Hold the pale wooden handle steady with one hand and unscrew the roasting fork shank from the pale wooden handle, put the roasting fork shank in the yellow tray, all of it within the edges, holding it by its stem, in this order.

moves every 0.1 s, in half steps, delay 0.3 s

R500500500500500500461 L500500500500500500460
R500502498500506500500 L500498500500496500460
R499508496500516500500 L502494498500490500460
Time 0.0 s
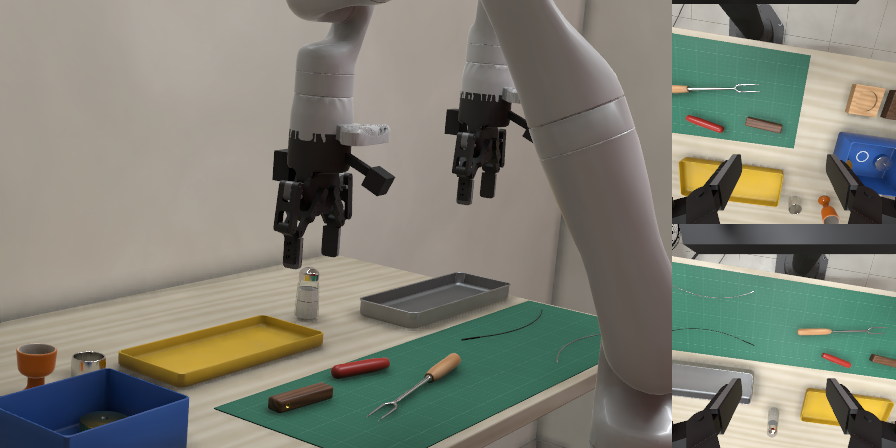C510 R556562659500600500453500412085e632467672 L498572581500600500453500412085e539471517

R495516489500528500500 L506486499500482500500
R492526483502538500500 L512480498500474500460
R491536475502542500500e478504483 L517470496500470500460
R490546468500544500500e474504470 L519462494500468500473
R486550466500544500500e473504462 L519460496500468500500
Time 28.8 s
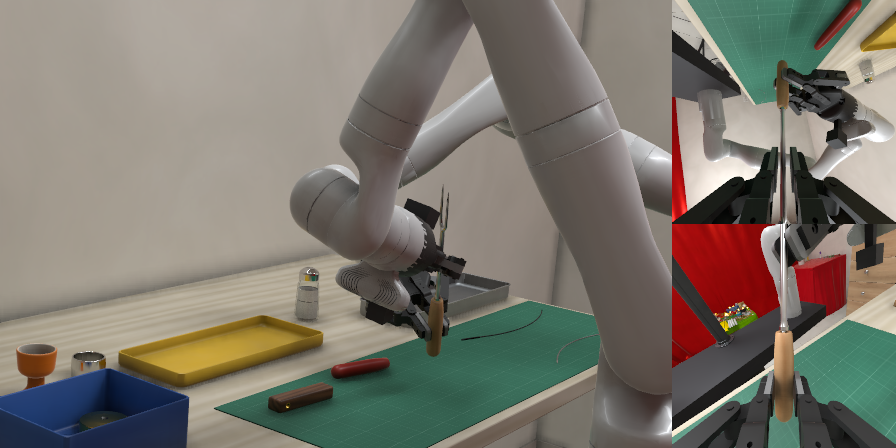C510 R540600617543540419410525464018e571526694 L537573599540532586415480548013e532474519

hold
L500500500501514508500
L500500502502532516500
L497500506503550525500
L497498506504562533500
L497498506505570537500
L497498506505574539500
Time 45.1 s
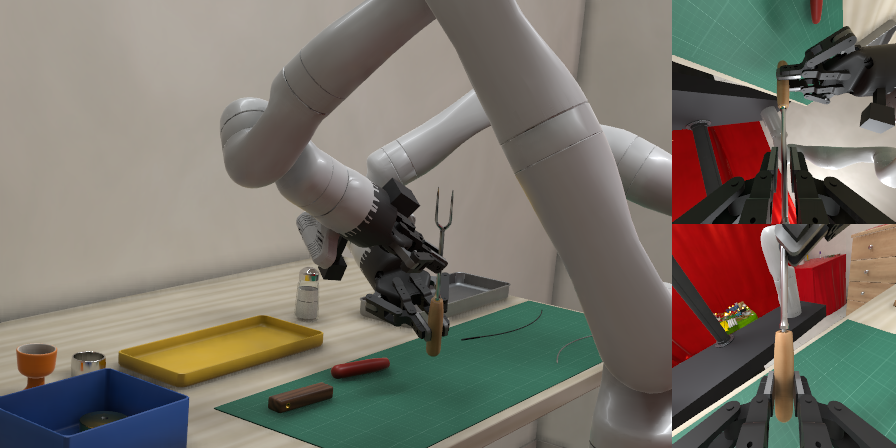C510 R540600617543540419410525464018e571526694 L536572600572550548474455586013e528479529

L505498509504584545500
L505498507506582545500
L505496505506582545500
L505496505504582545500
L507496505504584545500
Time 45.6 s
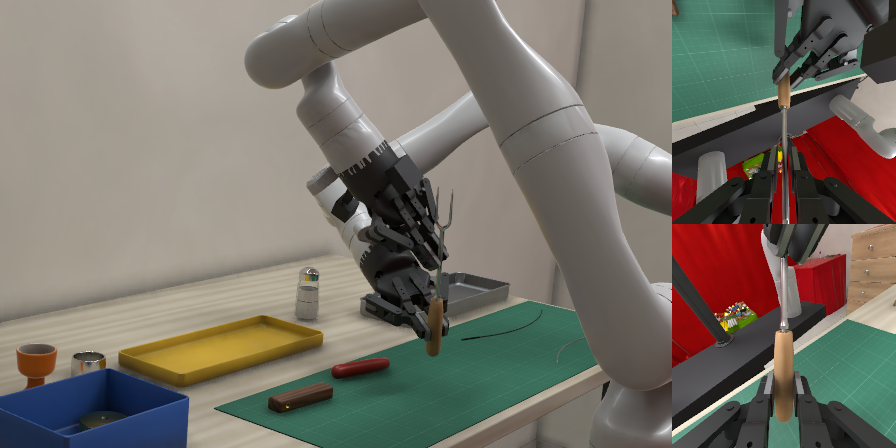C510 R540600617543540419410525464018e571526694 L537572602562579496558458570013e531482546

L508498503504584547500
L508498501506582547500
L508498501506582545500
L508498499506582545500
L508500499506582545500
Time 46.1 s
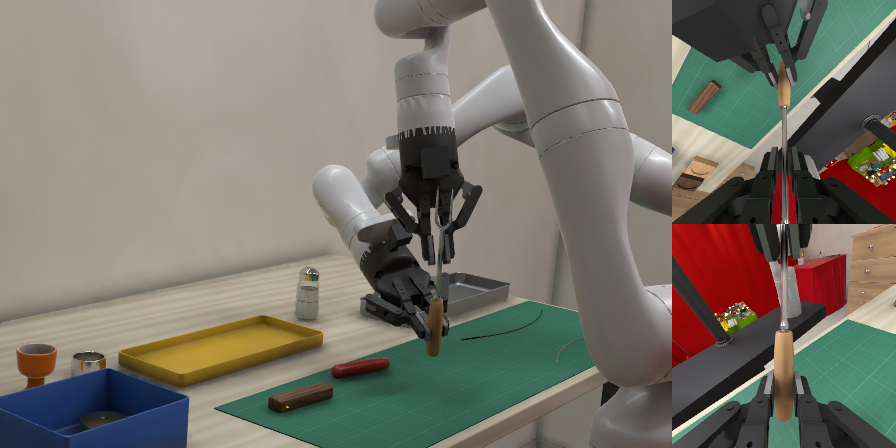C510 R540600617543540419410525464018e571526694 L538571603510595471600491504013e549477553

L506498497506578545500
L506498497506576543487
L506498497505564535500e547476438
L504500497505546525500
L502500498503518508500
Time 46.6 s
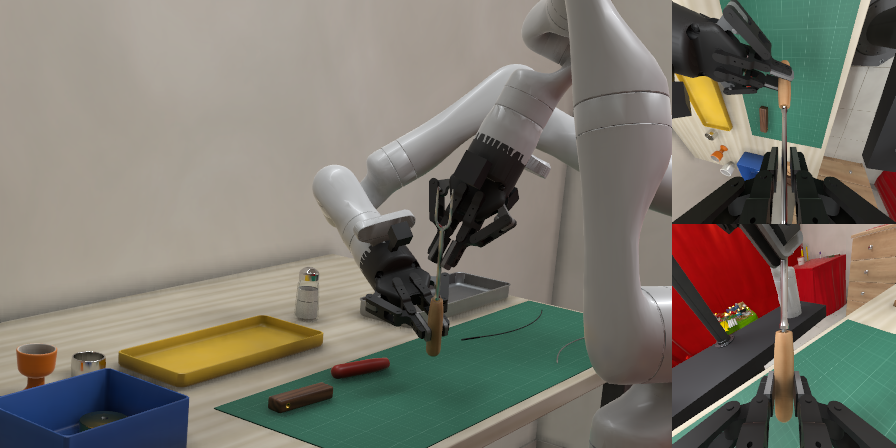C510 R540600617543540419410525464018e571526694 L540571602455589490571529436013e567468542

L502498500499488492500
L497498504497456477500e470514544
L495498505495434465500e451524564
L493500505495424459500e443530567
L492500503496420457500
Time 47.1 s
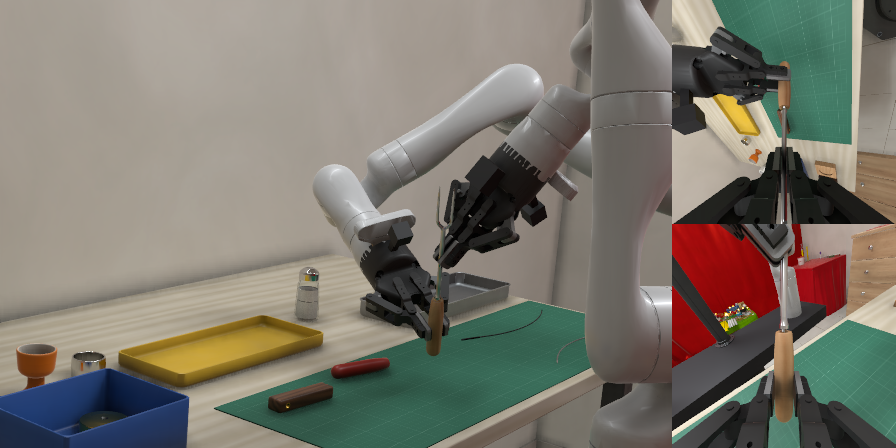C510 R540599617543540419410525464019e571526694 L541571602446584500556536426005e573465533

L492500503496420457500
L492500503496418457500
L492500501494418457500
L490502499494418455500
L492502499496418455500
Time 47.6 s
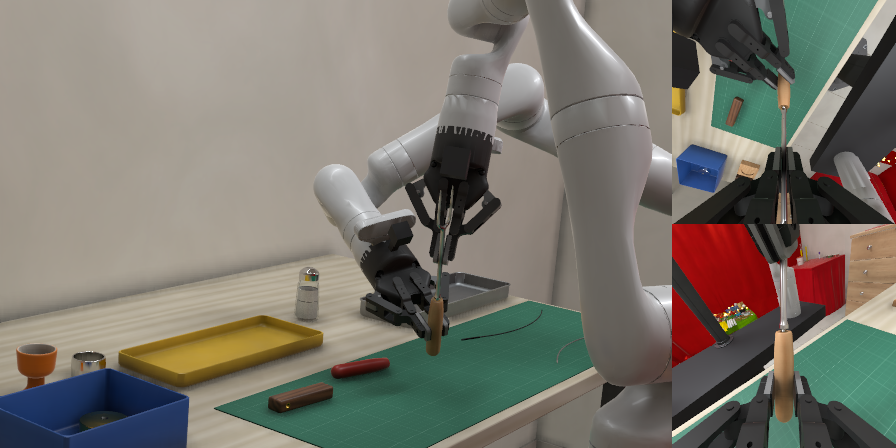C510 R540599617543540419410525465019e571526694 L539571603493596472599502484005e558473549

L492502497496418457500
L492502497494418457500
L493502495494418455500
L495502495496418455500
L497502494496416455500
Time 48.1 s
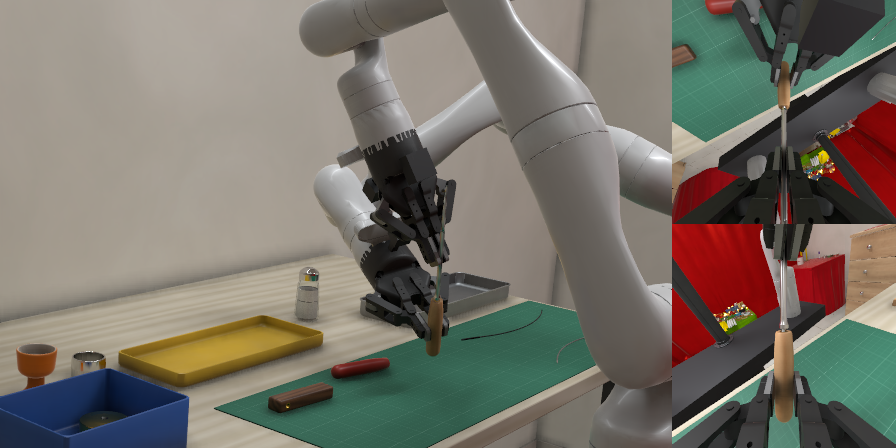C510 R540600617543540419410525465018e571526694 L537571603550585485575466557005e538481551

L497502494494416455500
L499502494494418455500
L499502494496420457500
L501500494495422459500
L501500494495426459500
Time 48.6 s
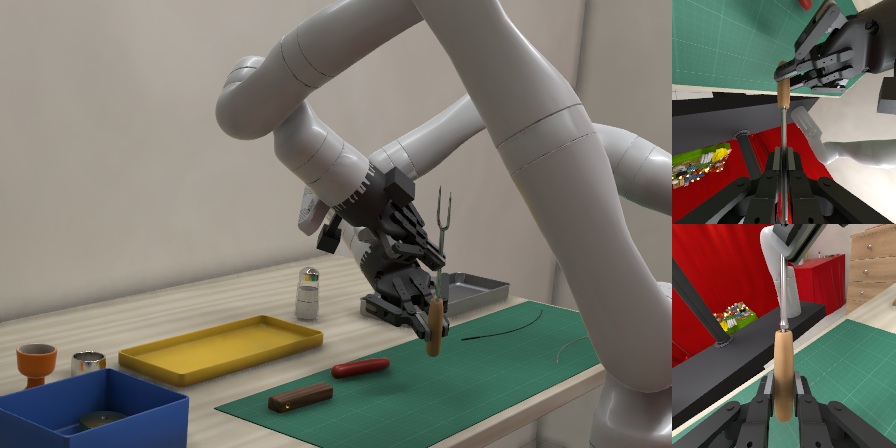C510 R540600617543540419410525465018e571526694 L537572601574557534496453588005e527481536

L501502494495428461510
L501502496494440467507
L501500496495456477500e514488472
L498502498498476486500
L498500498499492496500
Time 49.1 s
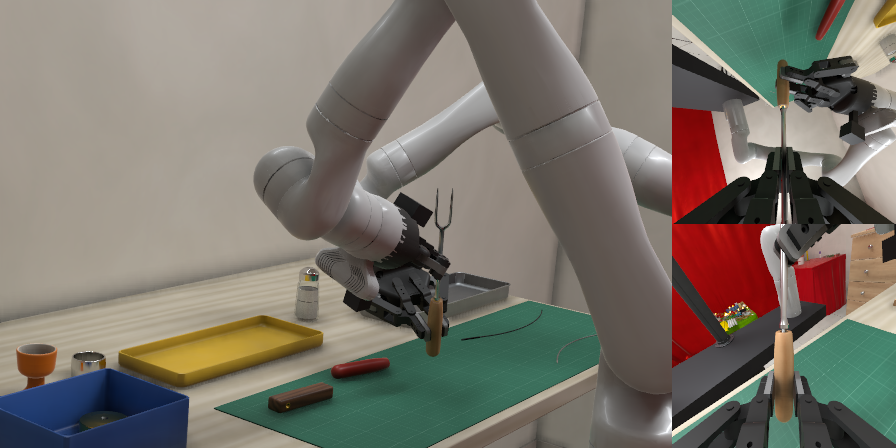C510 R540600617543540419410525464018e571526694 L537573600551535579425472560005e530476521

hold
L502500500500500500500
hold
hold
L500498500501514508500
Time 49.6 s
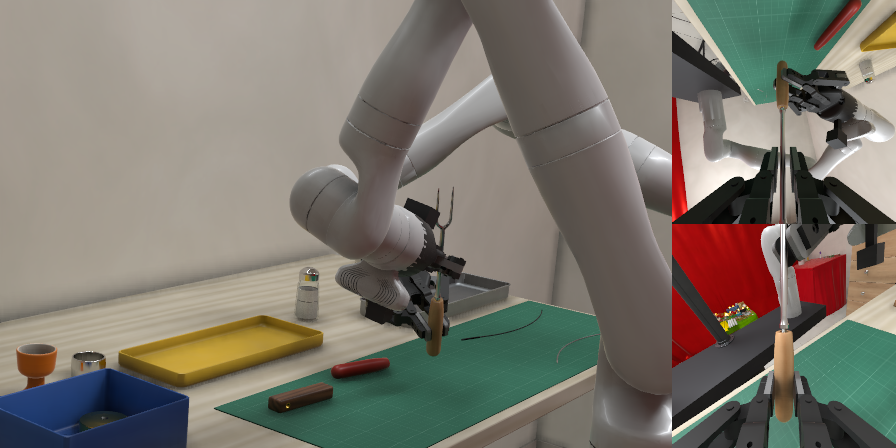C510 R540599617543540419410525464018e571526694 L537573599540532586415480548013e532474517

L498498502502532516500
L497498504503550527500e485512534
L497498506503564535500e482516546
L497498506505572537500e480520548
L497500508505576539500
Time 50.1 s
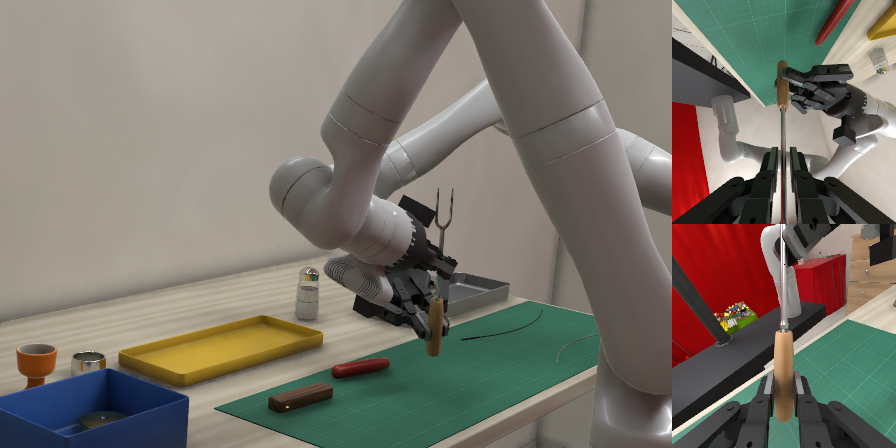C510 R540600617543540419410525464018e571526694 L537573599551535579425472560013e531475519

L499500508505580541500
L501498508504582543500
L503496508504584545500
L505496509504584545500
L505498507504582545500
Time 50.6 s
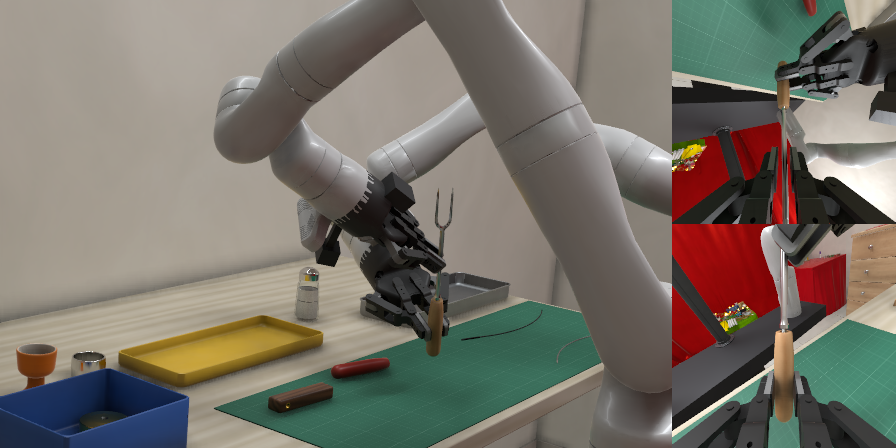C510 R540600617543540419410525464018e571526694 L536572601575557535495453588013e527480532

L503498506504582545500
L507496507506582545500
L507498505506582545500
L508498503504582545500
L508498503504582545500
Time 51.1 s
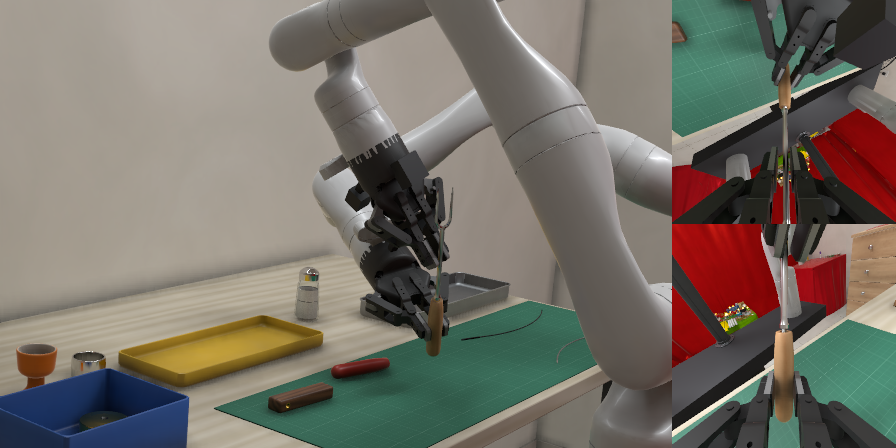C510 R540600617543540419410525464018e571526694 L537571603552584486574464557013e534482548

L510496501506582545500
L508498501506582547500
L508500499506582547500
L508498497506582545500
L507498495506580543500
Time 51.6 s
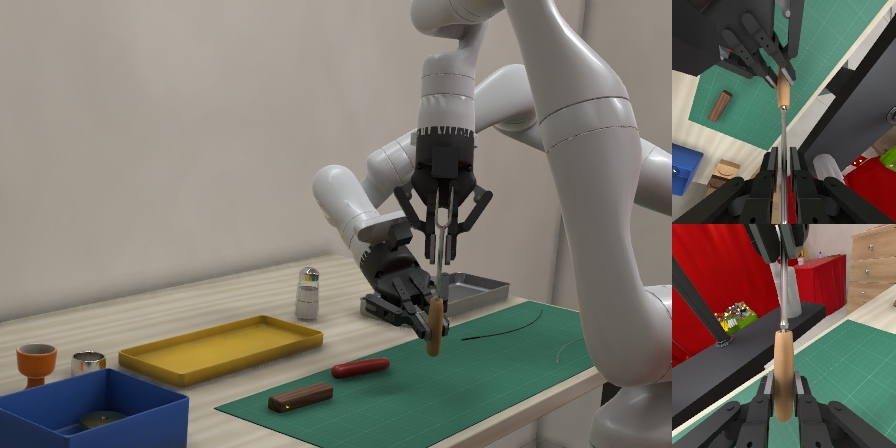C510 R540600617543540419410525464018e571526694 L539571603496596472599500486013e553475551

L506500497507576541487
L506500497506562533500
L506500497503540523500
L502500498501508504500
L500498500500478488500
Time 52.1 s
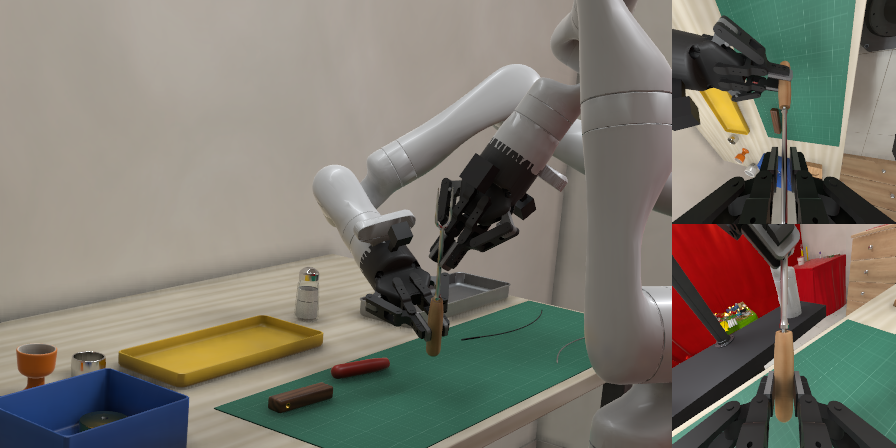C510 R540600617543540419410525464018e571526694 L540571602447585499557535426013e569466537

L496498503497450473500
L495498505495430463500e449526564
L491500505494420457500
L492500503496418455500
L492500503496416455500
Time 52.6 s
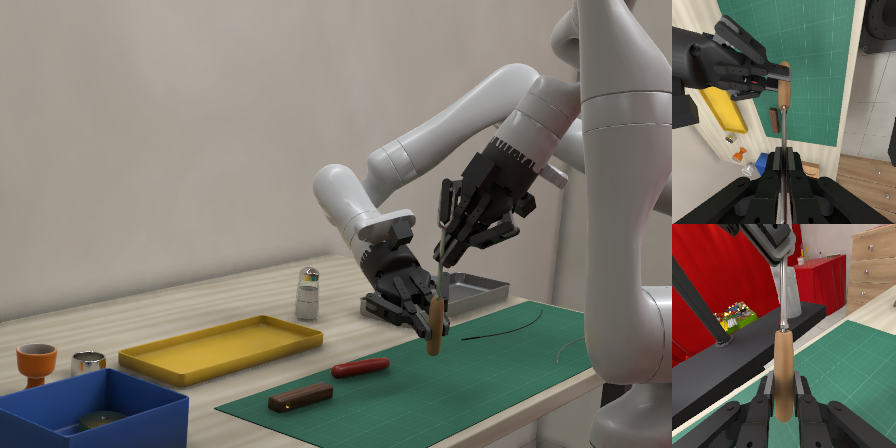C510 R540599617543540419410524464019e571526694 L540571602454588491570530436005e569466537

L492500501494416457500
L492500501494418457500
L492502499496418457500
L492502497496418455500
L492502497496418455500
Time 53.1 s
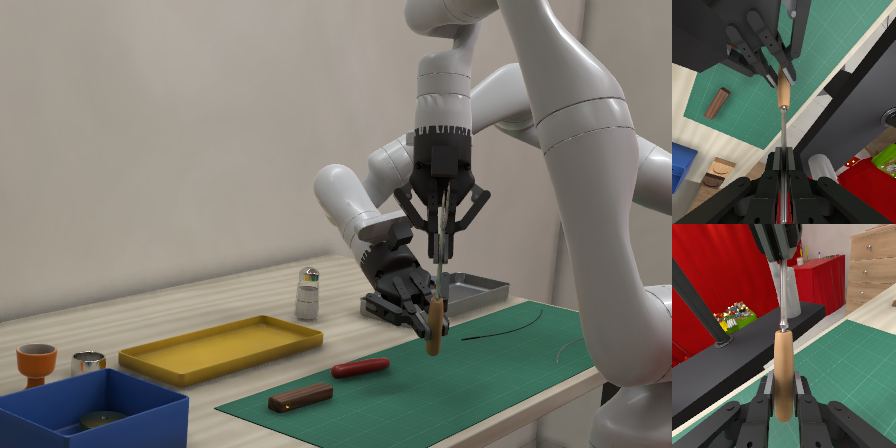C510 R540599617543540419410525465019e571526694 L539571603510595470599491506005e551476552

L493502495496418455500
L495502495494418455500
L495502495494418455500
L497502496494416455500
L497502494494416455500
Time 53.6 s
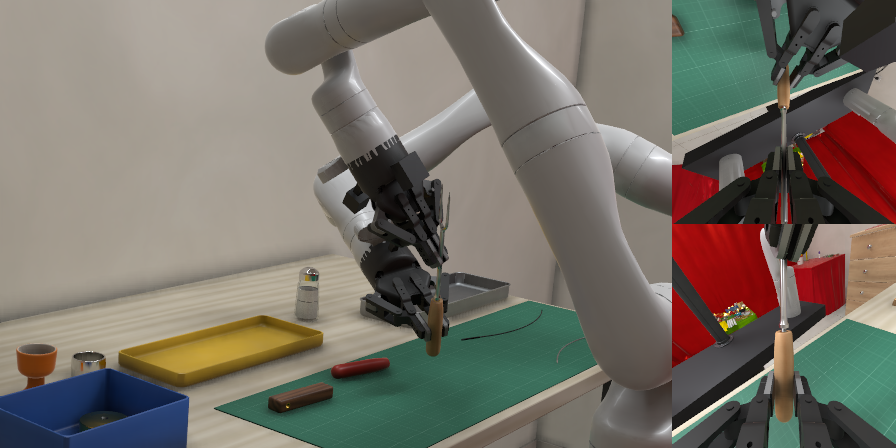C510 R540600617543540419410525465018e571526694 L537571602558581492564460566005e533482547

L499502492496418457500
L499502494496420457500
L499500494495424459500
L501502494495426461500
L501502494495432463510e516484444
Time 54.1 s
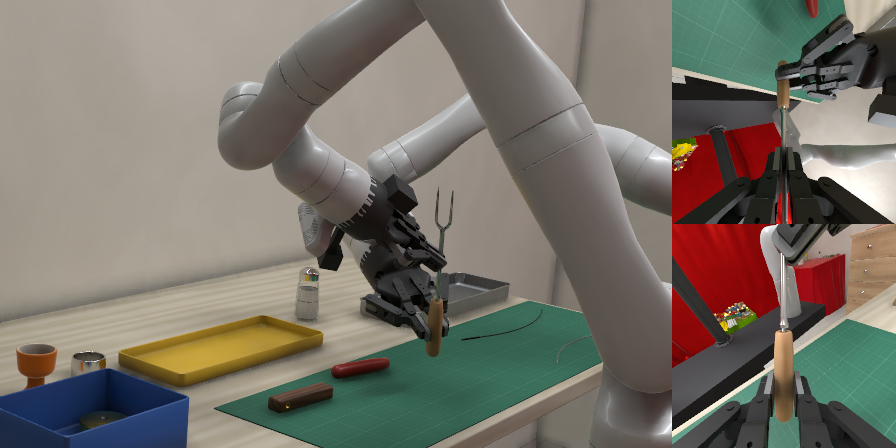C510 R540600617543540419410525464018e571526694 L537572601572550549472456585005e526480530

L501502496496446469507e512488451
L499500496496466481500
L498500498498496498500
L496500499500524514500
L497498504503550527500e483512534
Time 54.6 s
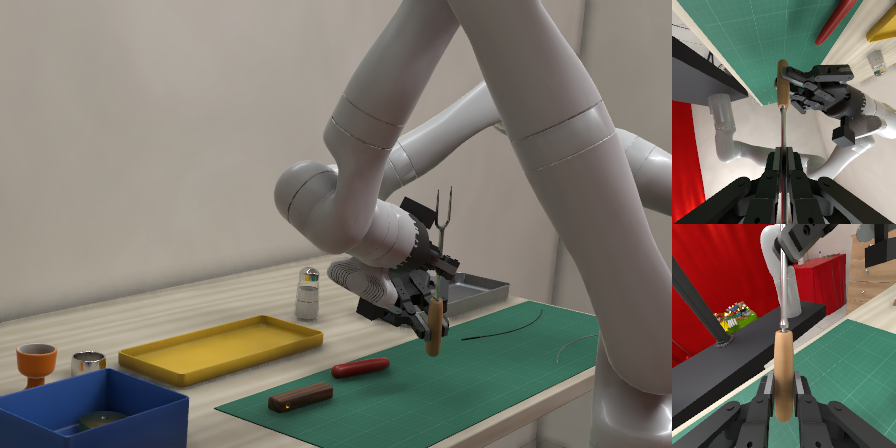C510 R540600617543540419410525464018e571526694 L538573600544532584418477552005e530476516

L497498506504564533500
L497500506503570537500
L499498506505576539500
L499498508505580541500
L501498510504580543500
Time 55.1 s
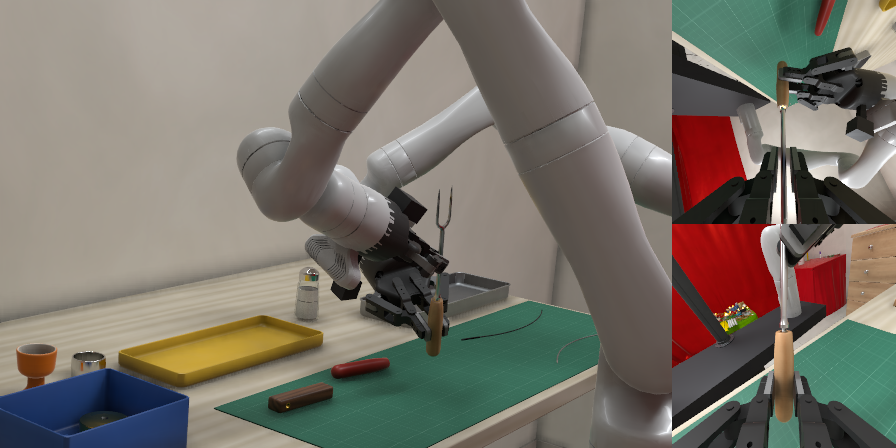C510 R540600617543540419410525464018e571526694 L537572600561540569441465573013e528477520

L503496510504582543500
L505498507504582543500
L505498507504582545500
L507498507504582545500
L507498507504584545500
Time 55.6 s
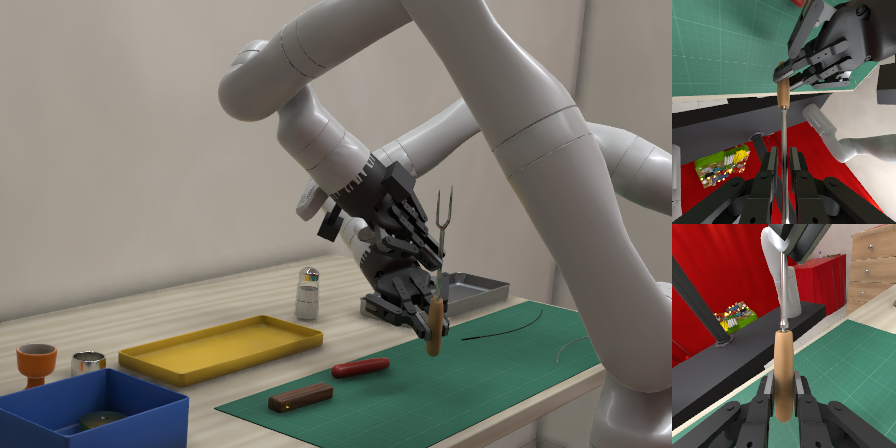C510 R540600617543540419410525464018e571526694 L536572602572568514528453584013e526482536

L507498505504582545500
L507496505504582545500
L508498503504582545500
L508498499506582545500
L508498499506584547500
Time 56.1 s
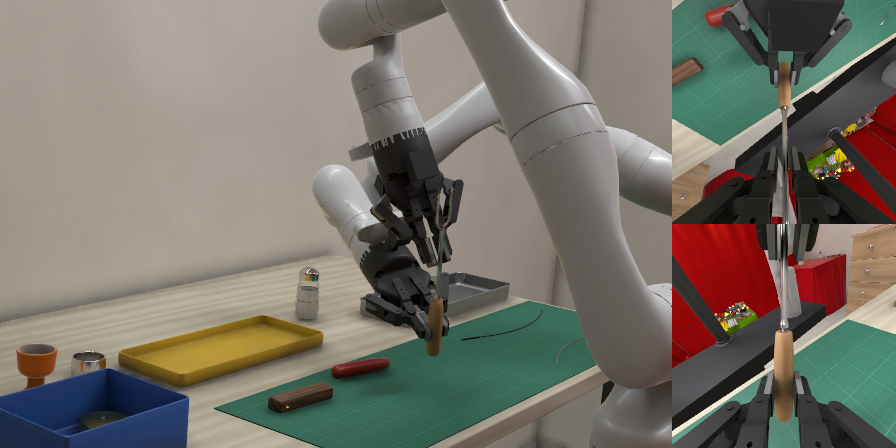C510 R540600617543540419410525464018e571526694 L538571603532591476591476533013e538481551

L508498499506586547500
L510500499506584547500
L507498495506582545500
L506500497507578541487
L504498497506560533500
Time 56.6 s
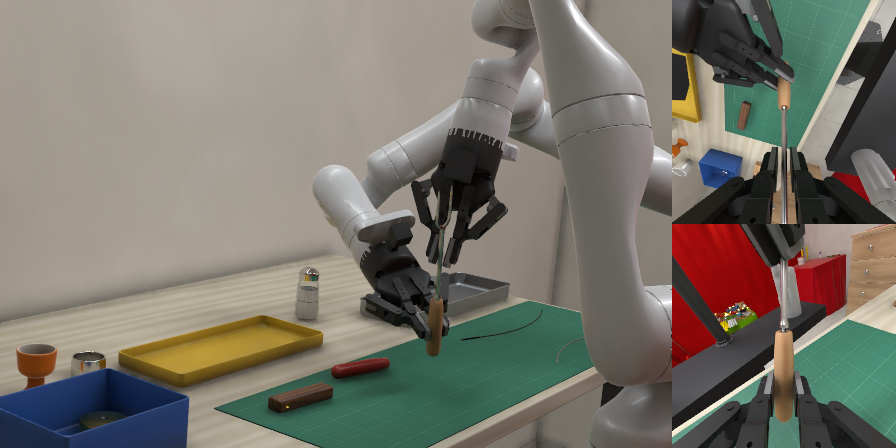C510 R540600617543540419410525464018e571526694 L539571603472594478589516457013e558472547

L506500497503540523500
L504498499501508504500
L500498500500478488500
L496500503495450473500
L493500505495434463500
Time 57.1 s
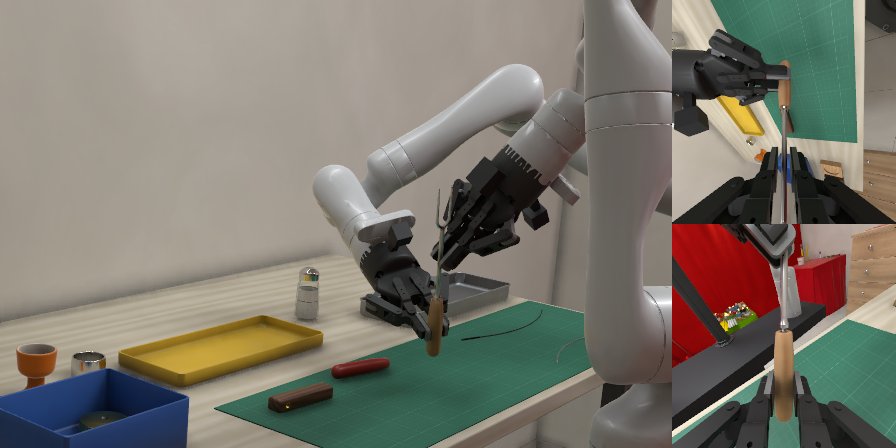C510 R540600617543540419410525464018e571526694 L541571602441581505547539421011e570465533

L493500505495424459500
L492500503494418457500
L492500503494416455500
L492502501496416455500
L492502499496418455500
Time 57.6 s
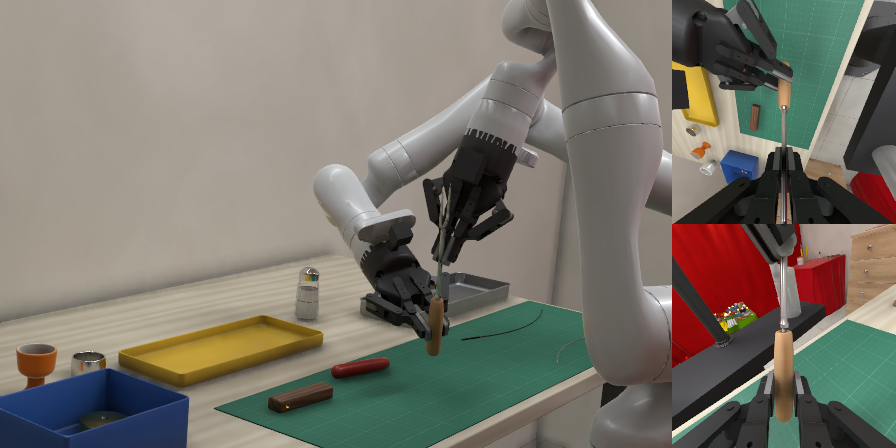C510 R540599617543540419410525464019e571526694 L540571603473594478590516459005e562470544

L492502499496418457500
L492502499494418457500
L492502497494418455500
L493502495496418455500
L495502495496418455500
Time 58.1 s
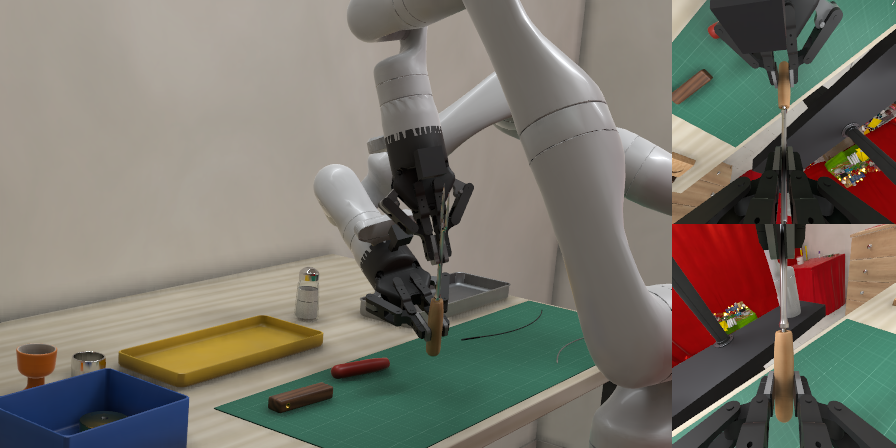C510 R540600617543540419410525465018e571526694 L538571603533591476591477534005e543479552

L495502495496418455500
L497502496494416455500
L499502494494416455500e486488438
L499502494496418455500e498484439
L499502494496420457500
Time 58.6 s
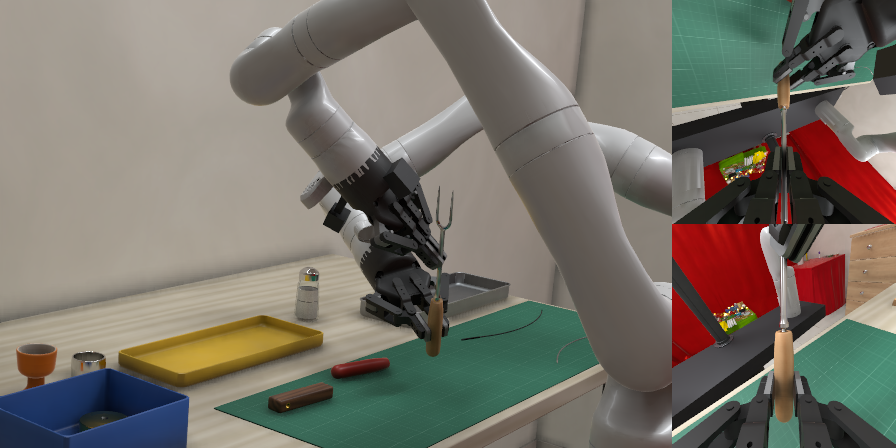C510 R540600617543540419410525465018e571526694 L537572602572568515526453584005e528482540

L499502494495424459500
L501502494495428461500
L501502494495432463510
L503502496494446471507e519486462
L501500496495462479500
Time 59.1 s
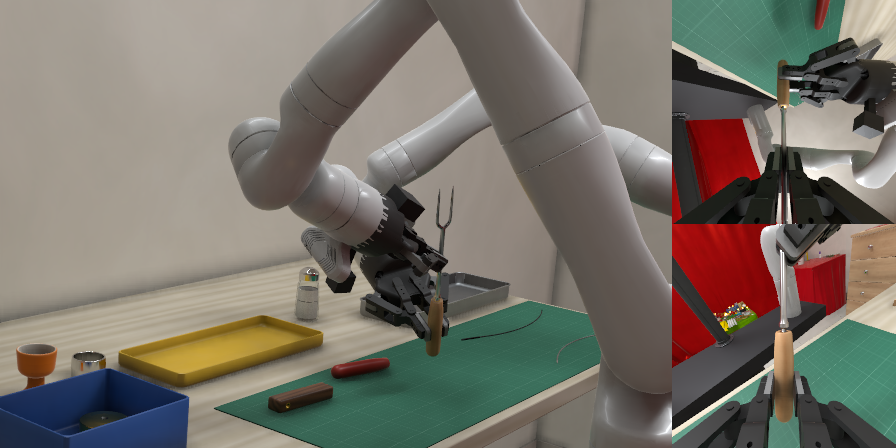C510 R540600617543540419410525464019e571526694 L537573600563540567444463574005e527478524

L500500498497480490500
hold
L500500500500500500500
L500500500500500500500
hold
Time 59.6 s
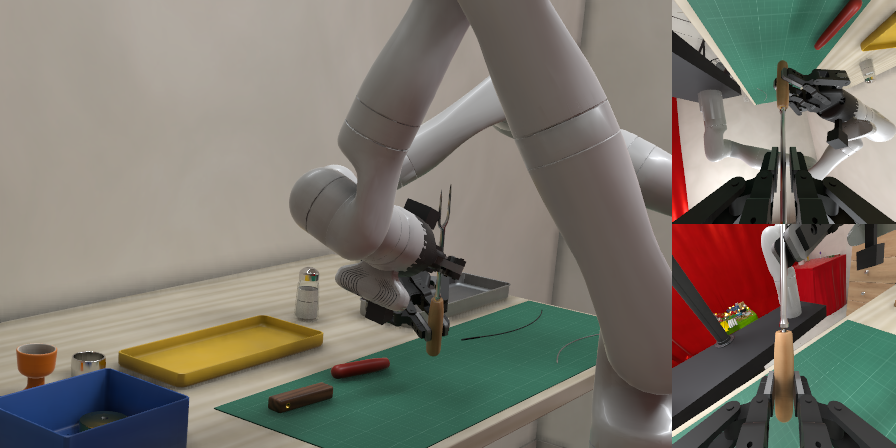C510 R540599617543540419410525464018e571526694 L537573599541532586415480548013e531475516

L500500500
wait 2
L500500502501514508500
L498500502502532516500
L497500504503548525500e483514534
L497498506504562533500
L497498508503570537500
